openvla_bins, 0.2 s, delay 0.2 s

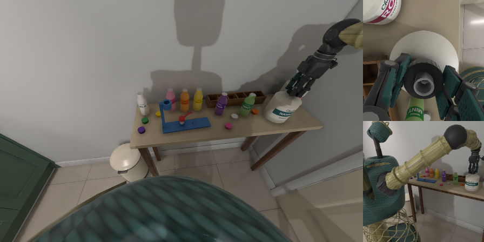R 564 -155 602, -1 66 75, -25 73 -64, 49. Base. Camera 535, 0 -66 -75

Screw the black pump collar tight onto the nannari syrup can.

128 128 128 127 174 178 90 128 128 128
